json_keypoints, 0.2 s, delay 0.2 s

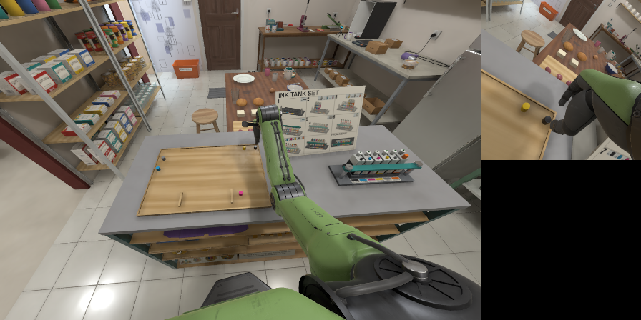R 686 -216 75, 0 0 -100, 99 -17 0, 19, tips 15 23 124, 15 71 125, 6 44 74, -10 40 66. Base. Camera 127 -17 584, 65 -14 -75, -21 -98 0
{"arm": {"points": [685.8, -215.5, 195.3, 666.5, -212.3, 75.3, 704.7, -218.8, 75.3], "thumb": [15.1, 23.4, 124.3], "index": [15.3, 70.5, 125.4], "middle": [6.5, 43.9, 74.0], "ring": [-9.9, 40.0, 66.2]}, "base": [0.0, 0.0, 0.000]}

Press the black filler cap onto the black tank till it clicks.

{"arm": {"points": [686.3, -216.5, 176.8, 667.4, -212.8, 56.8, 705.4, -219.3, 56.8], "thumb": [15.3, 23.1, 124.2], "index": [15.0, 70.3, 125.3], "middle": [6.5, 44.0, 74.2], "ring": [-9.8, 40.0, 65.9]}}
